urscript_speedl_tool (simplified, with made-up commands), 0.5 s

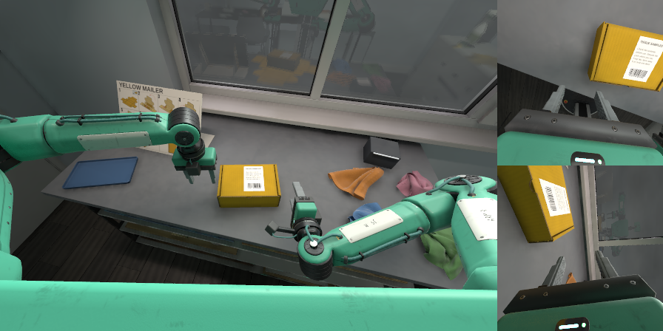R 145 512 310, 0 31 95, -1 -95 31, 60. L -146 492 352, 2 100 0, 100 -2 1, 59. Base. Head 1 50. Camera 677, 0 77 64, 100 0 0

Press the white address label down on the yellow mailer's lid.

right: speedl(in_tool([0.000, 0.000, 0.001, 0.00, 0.00, 0.00]), a=5)
right: rq_move(117)
left: speedl(in_tool([0.001, -0.008, -0.002, 0.00, 0.00, 0.00]), a=5)
left: rq_move(117)
set_base([0.000, 0.000, 0.000])
set_head([0.00, 0.00])
